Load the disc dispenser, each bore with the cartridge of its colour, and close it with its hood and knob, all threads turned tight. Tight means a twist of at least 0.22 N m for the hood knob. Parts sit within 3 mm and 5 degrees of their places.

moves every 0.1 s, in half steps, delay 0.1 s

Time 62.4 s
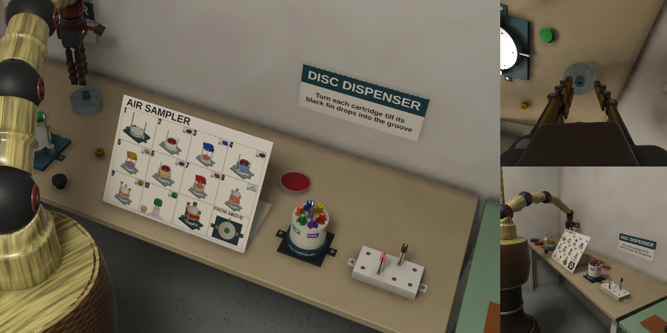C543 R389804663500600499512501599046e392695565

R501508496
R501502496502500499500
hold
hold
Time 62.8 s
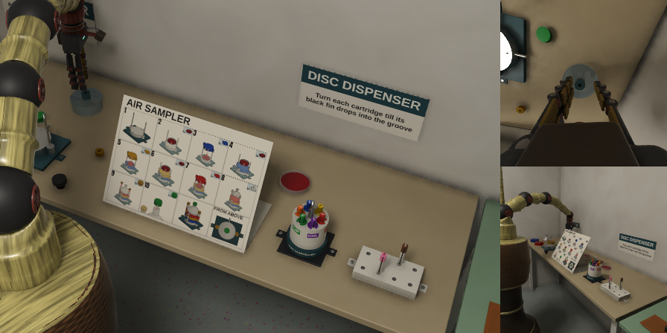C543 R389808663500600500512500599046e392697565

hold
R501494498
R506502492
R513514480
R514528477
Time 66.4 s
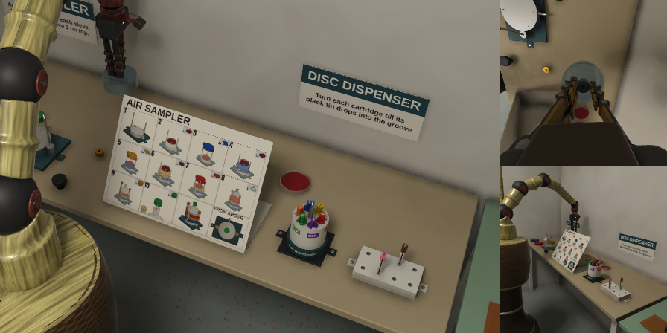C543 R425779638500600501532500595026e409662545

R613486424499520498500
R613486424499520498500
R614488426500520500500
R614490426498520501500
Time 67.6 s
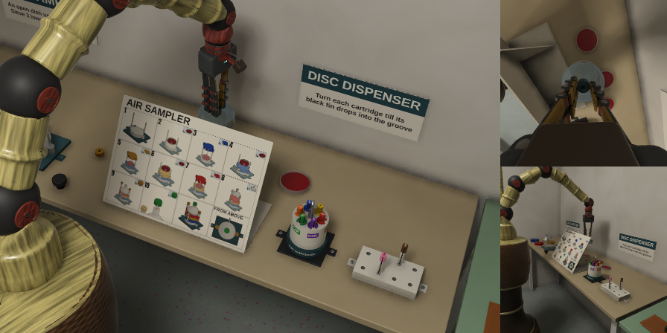C543 R496774592499600500570500572026e440650520

R612488427499520498500
R614488426499520498500
R614488426500520500500
R612490427500520500500
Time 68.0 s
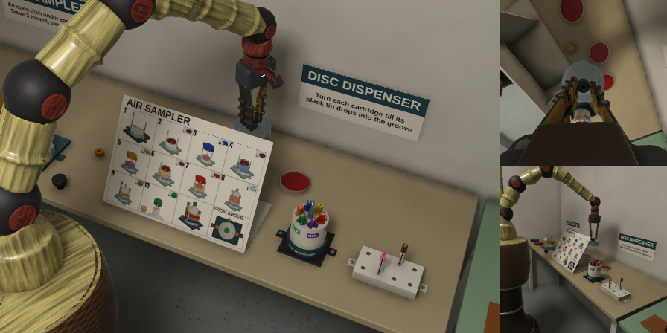C543 R520772577500600501579500561026e451651513

R611488425499520498500
R607488420499520498500
R599488412499522498500
R580492397499526498500
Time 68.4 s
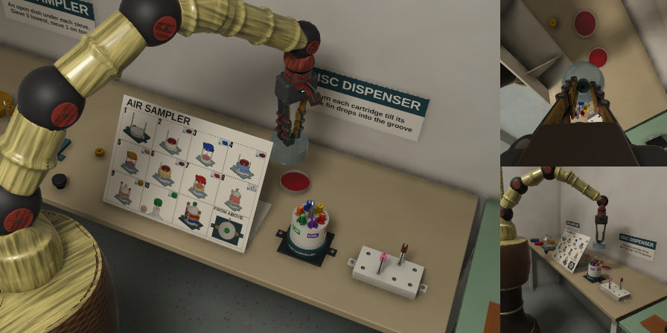C543 R543770561499600501587501549026e463655507

R559492382499528498500
R533494373499526498500
R516496378498526499500
R505512405498520499500
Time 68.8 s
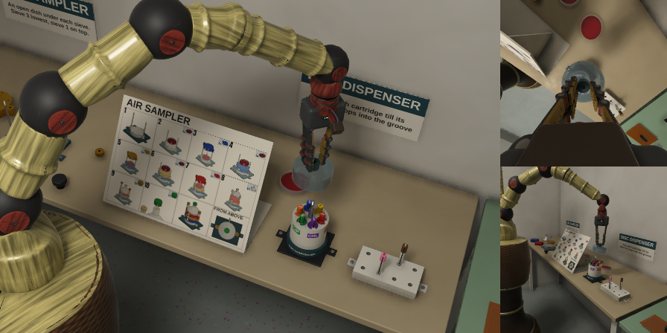C543 R554770533500600501596500529026e468653493

R501532439498514501500
R500546473
R498548492
R496532501
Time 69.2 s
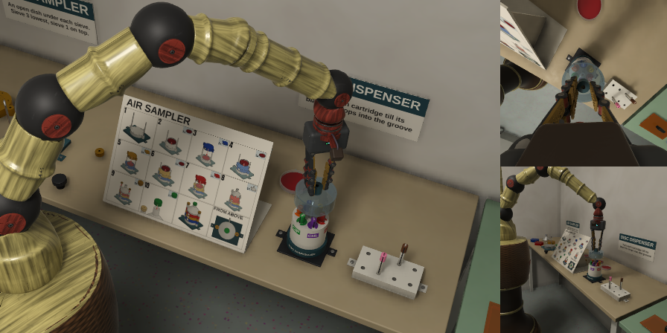C543 R555777525499600500597500523026e470654490

R494512502
R496498499
hold
hold
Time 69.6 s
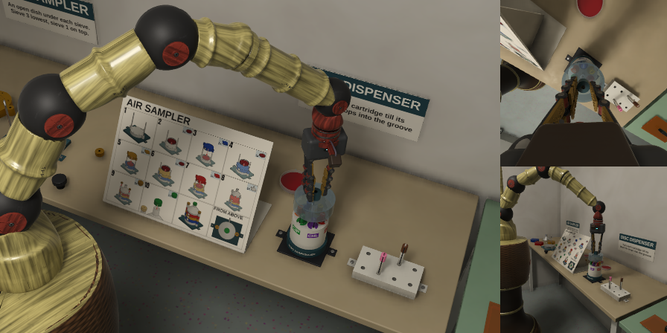C543 R555781525500600500597500523026e471656491

R498498501
hold
hold
R494494502
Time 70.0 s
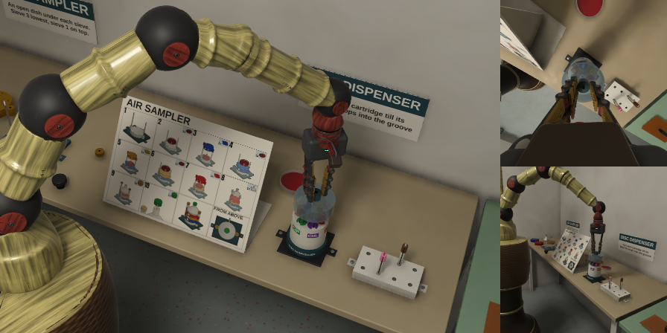C543 R555781525500600500597500523026e471656491

R495496504
R495496504
hold
hold
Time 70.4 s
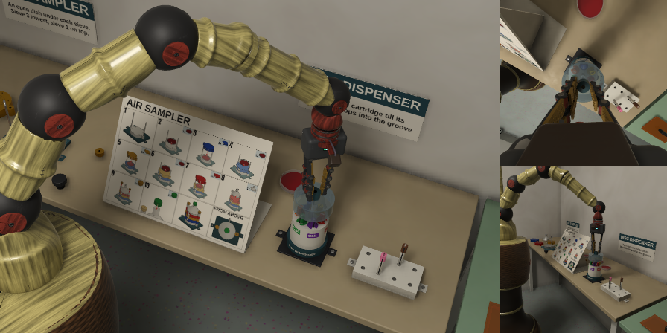C543 R554781526500600500597500523026e471656491

R494504500
R494512500
R494516502
R496516501
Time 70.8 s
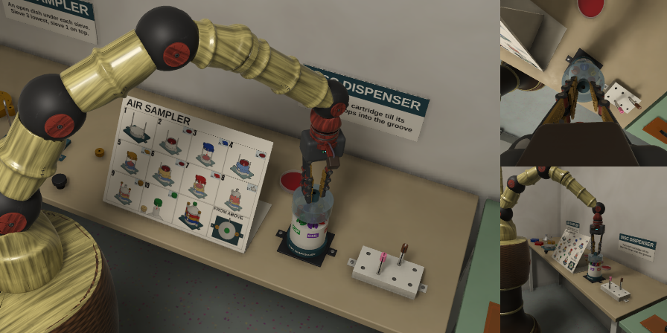C543 R554783526500600500597500523026e472657491

R496520501
R496526499
R496526499
R496522499
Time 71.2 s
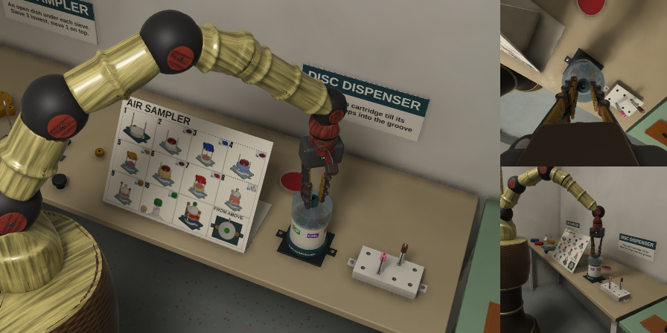C543 R554789526500600500597500523026e473659492

R496518499
R496514499
R496506499
hold
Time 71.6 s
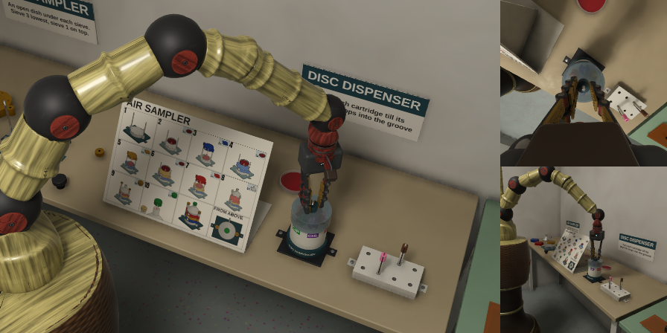C543 R554792526500600500597500523026e474661493

hold
R496500499500500500512
hold
hold
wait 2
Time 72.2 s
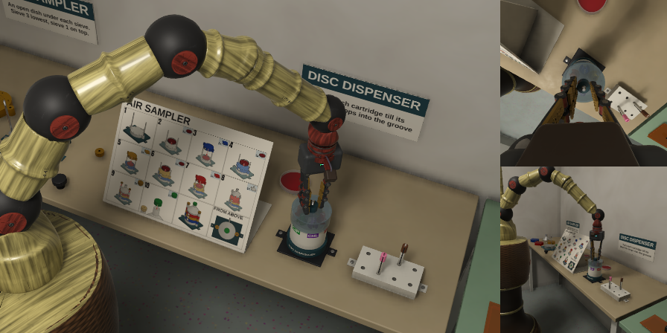C543 R554793526500600500597500523031e475662493

hold
hold
hold
R498468501
R492442500
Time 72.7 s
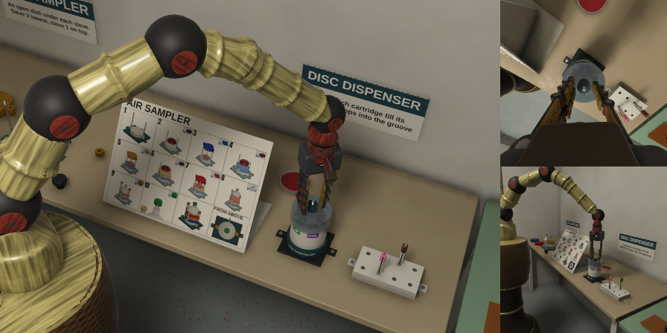C543 R554793526500600500597500523038e475662493

R466428498500496500500
R431438493500490500520
R397462491500482500500
R376486489500478500500
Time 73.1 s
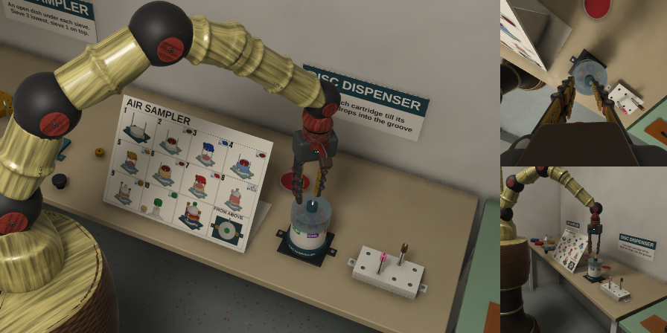C543 R545780525500600501596499528038e462649489

R365502488498478501500
R365502488498478501500
R363502489499478502500
R364500491501476502500
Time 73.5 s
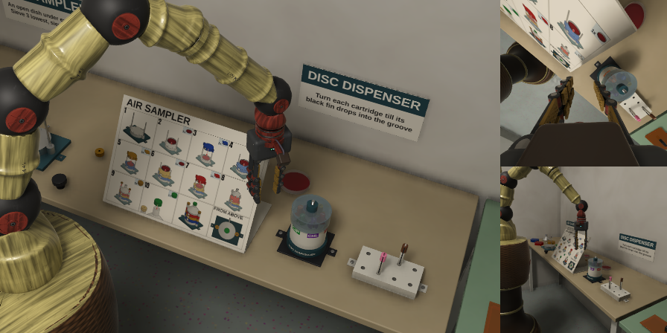C543 R521780523501600500591499541048e450641487

R366502498501476502500
R364504507499476502500
R366506521499476502500
R370508533501476502500
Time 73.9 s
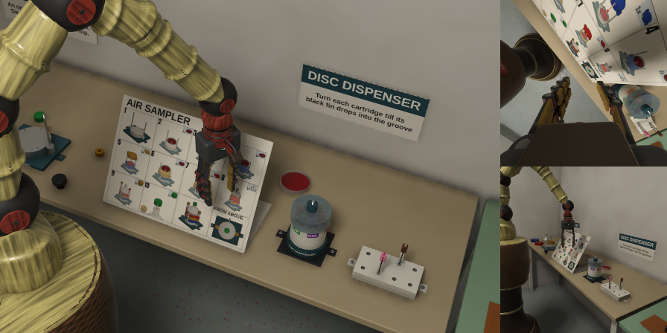C543 R492781523501600500583499556058e433634484

R373508544501476504500
R376510552501476504500
R377512556501476504500
R377512558501476502500
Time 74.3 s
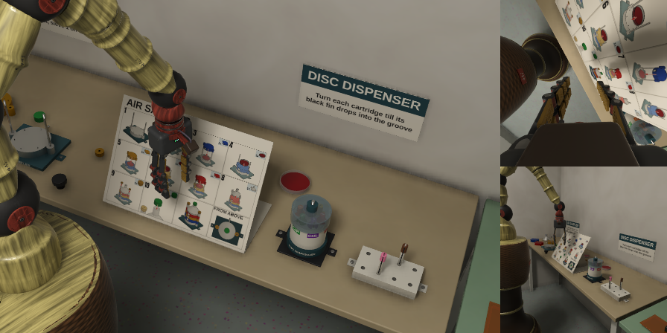C543 R466784532501600500572500569058e421631485

R377510558501476504500
R378510560501476504500
R378510560503476503500
R378512560503476503500
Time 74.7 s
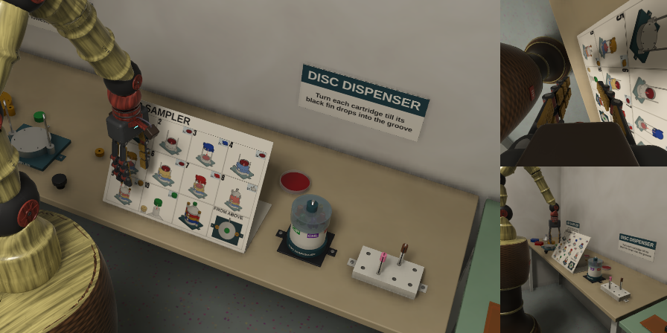C543 R441786544501600499559500581058e413632490

R378510560501476504500
R378510560501476504500
R378510560501476504500
R377512558503476503500
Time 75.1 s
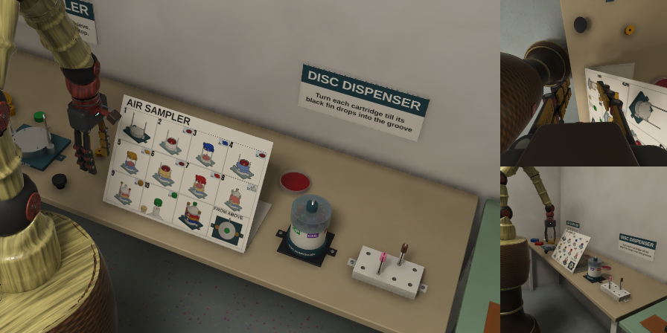C543 R416789557501600499544500590058e404634498

R381522556503478503500
R392538551501480504500
R418558539501484504500
R447572526501488504500
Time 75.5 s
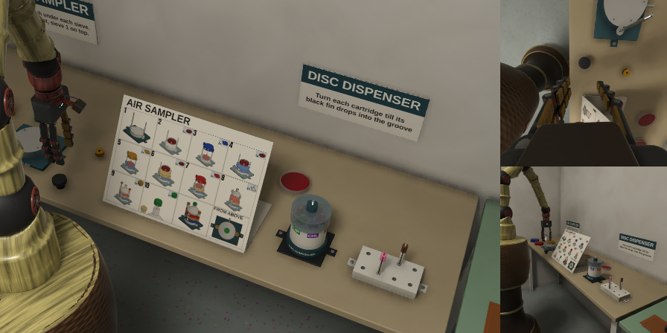C543 R390796570501600499528500596058e392641513

R472570512
R489560505
R496540501
R499524498
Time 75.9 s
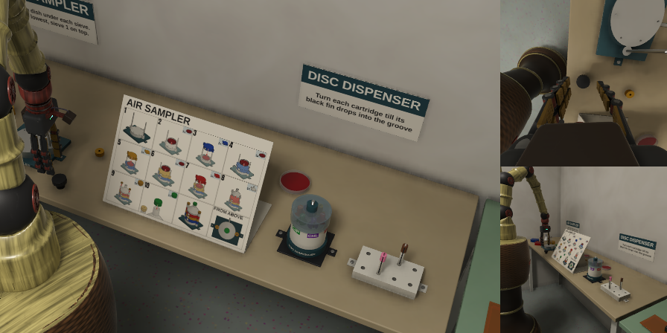C543 R384809572500600499524501597058e390648521

R499508498
R500500500
hold
hold
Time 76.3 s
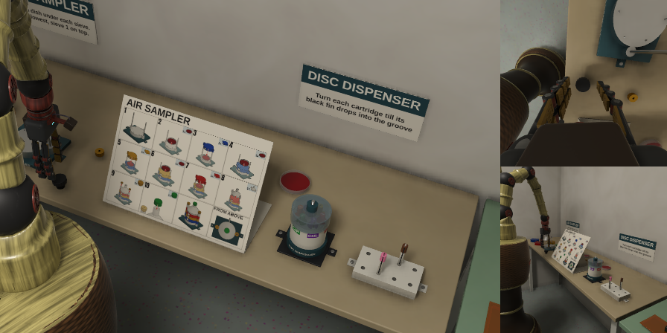C543 R384813572500600500524500597058e390651523

hold
hold
R501496496
R503496495
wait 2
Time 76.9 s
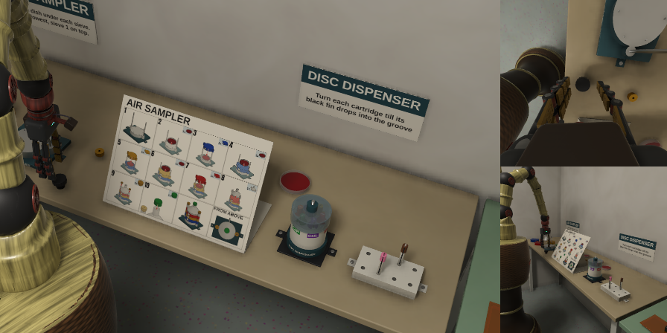C543 R385813572500600500524500597058e390650523

hold
R510518493
R517536489
R514546490
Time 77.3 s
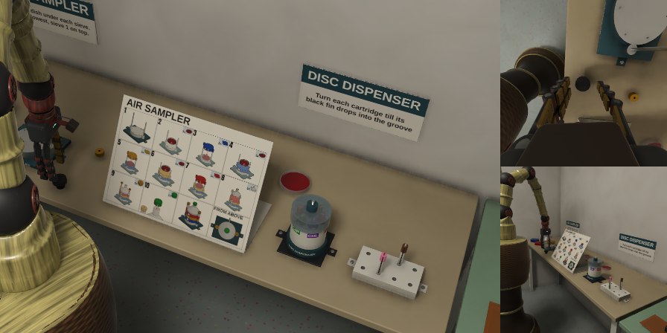C543 R387817571500600500524500597058e391653525

R505542496502500499473
R501530496
R499514496
hold
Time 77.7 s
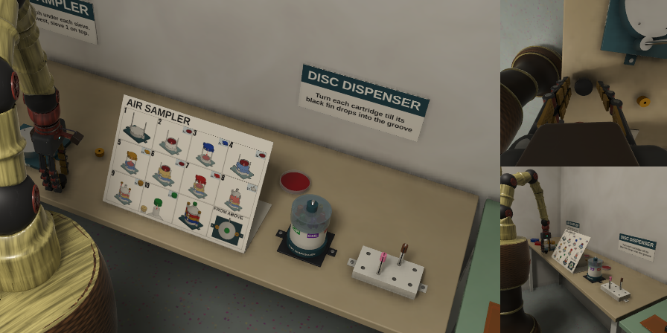C543 R387823571500600500524500597055e391657529

hold
hold
hold
hold
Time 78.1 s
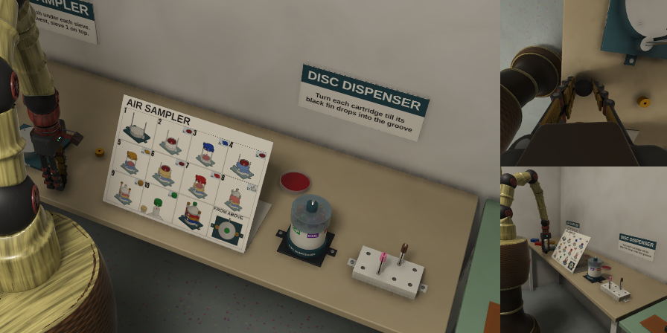C543 R387824571500600500524500597038e391658529

hold
R501470496500500500490
R501438496
R501404498
R507386494
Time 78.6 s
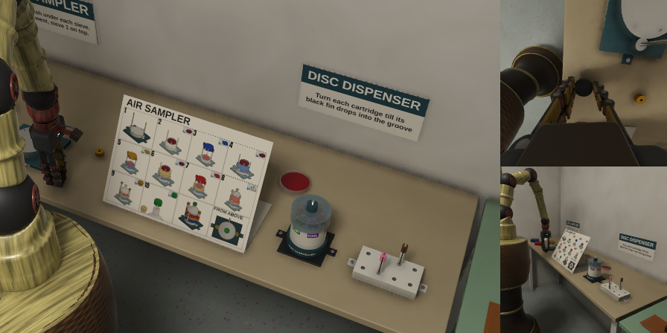C543 R387818571500600501524499597038e391654526

R524380489498498501500
R546388480498496501500
R579412470498496499500
R605436460499494498500
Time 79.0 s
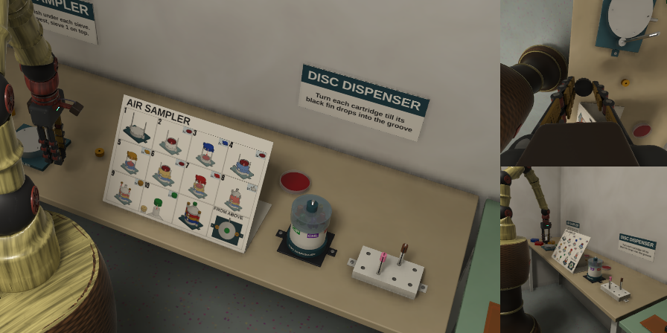C543 R392795569499600501523499597038e395639509

R620462454499494498500
R625478450499492498500
R626486448497492497500
R627486449499494496500
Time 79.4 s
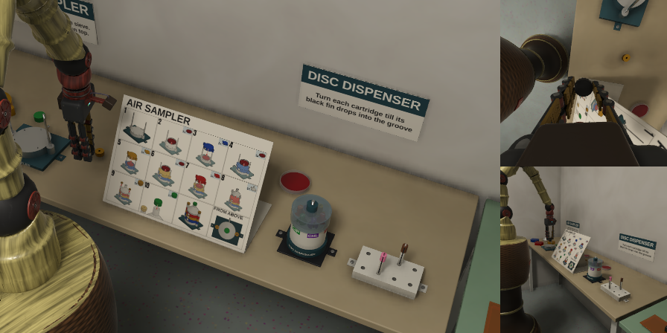C543 R415786560499600501518499598038e404633497

R626486448499494496500
R628486447499492496500
R629486449499492496500
R629486449499494496500
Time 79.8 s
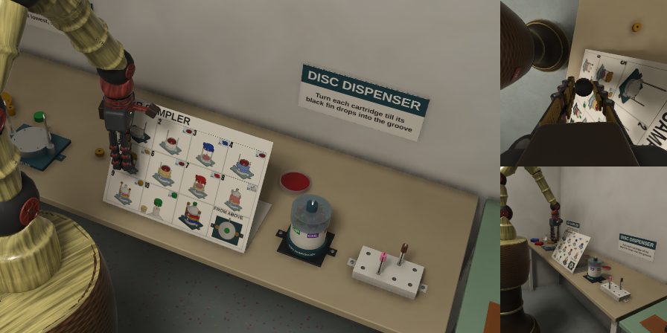C543 R441784550499600501513499599038e413632491

R627486449497494497500
R626486448497492497500
R629486449499492496500
R628488447499492496500
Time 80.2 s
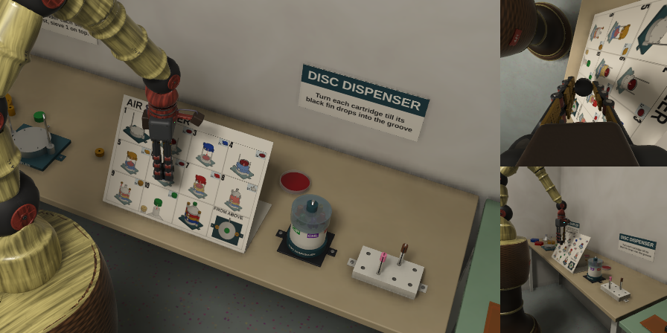C543 R467781540499600501508499600038e422632488

R628486447499492496500
R627486449497492497500
R627488451497492497500
R629488455499492498500
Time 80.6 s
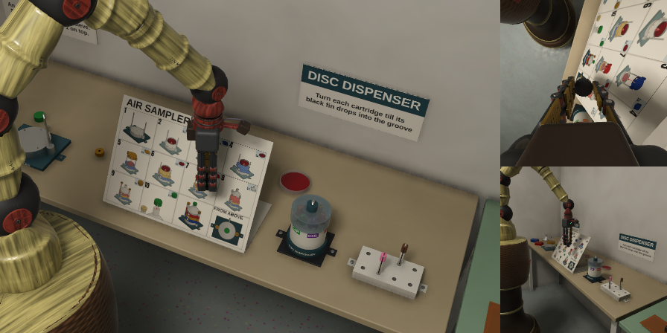C543 R493779530499600501502499600038e434634486

R631490465499492498500
R635492476499490498500
R636494493499486496500
R635496503499486496500
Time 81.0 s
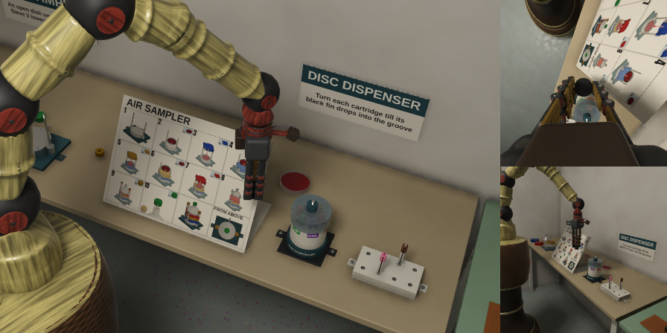C543 R520777523499600501495499600038e449640486

R629496512499486496500
R617498515499486498500
R585508512501490498500
R552520507501494498500
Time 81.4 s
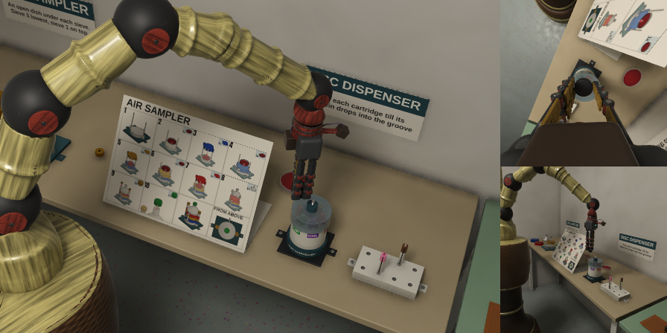C543 R547777524499600500485500599038e465651489

R522518504
R504510501
R498504501
hold
